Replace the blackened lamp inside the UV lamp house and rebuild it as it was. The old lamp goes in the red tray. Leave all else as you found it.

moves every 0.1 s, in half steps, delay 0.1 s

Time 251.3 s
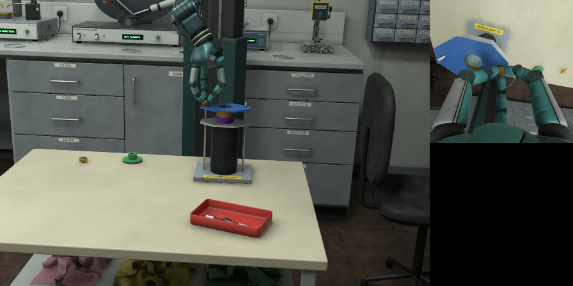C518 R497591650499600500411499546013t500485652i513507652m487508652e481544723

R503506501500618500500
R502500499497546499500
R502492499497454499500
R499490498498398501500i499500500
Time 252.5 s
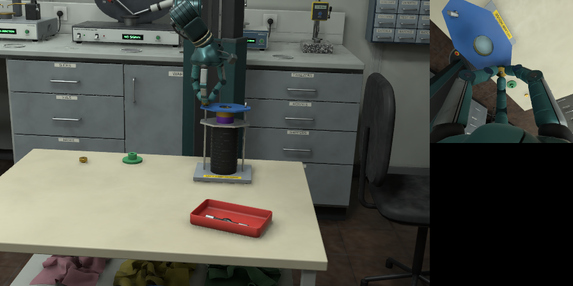C518 R497591650500600500405500468015t500484653i514508653m486508653e481535711

R500512500500622500500
R500512500500624500500
R500512500498626501500
R500510500498624501500
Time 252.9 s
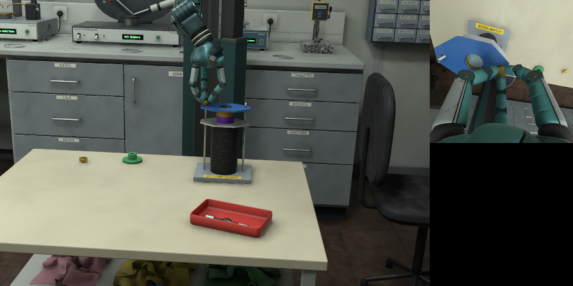C518 R497591651500600501411499546015t500484652i514508653m487508652e481543723

R500508500497620499500i499499500
R501506497497584499500
R501506497496538500500t500502500
Ri499499499
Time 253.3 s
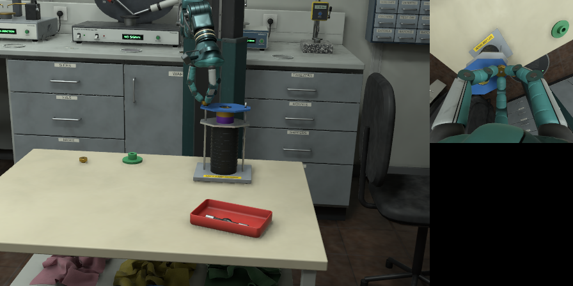C518 R497591651500600501468499595015t500484652i514508653m487508652e484547731

R499506498498504501500
hold
hold
hold
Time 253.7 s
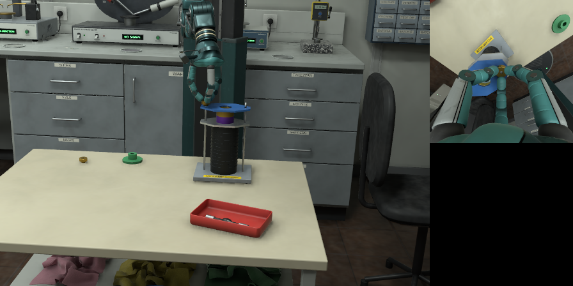C518 R497591651500600500472500596014t500485653i513508652m486508652e485548731

R500498500500452500500
R500492500500404500500
R499492498500382500500
R498494497499380498500t500499500
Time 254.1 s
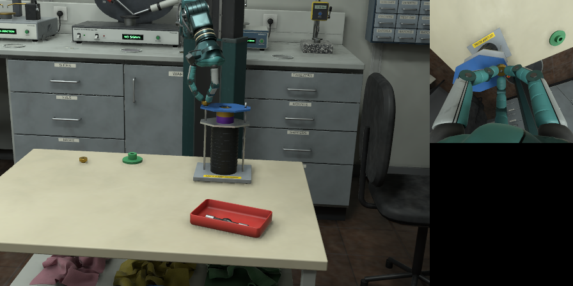C518 R497591651499600501442499582013t500486652i513507652m486508653e483547729

R499496498499380498500
R499500498499380498500
R501508497500378500500i500500501
R501514497500394500500
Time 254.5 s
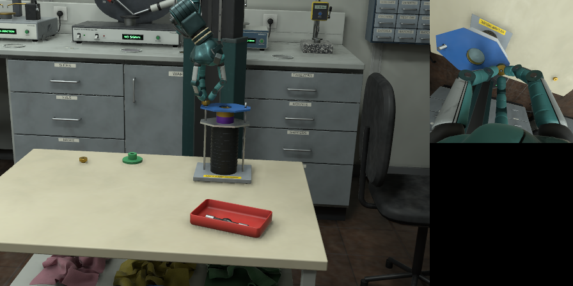C518 R497590651499600500400499509014t500485653i513507652m486508653e480540718

R502514499500476500500
R500512500500566500500
R498512501500612500500i501500500
R498512501500622500500
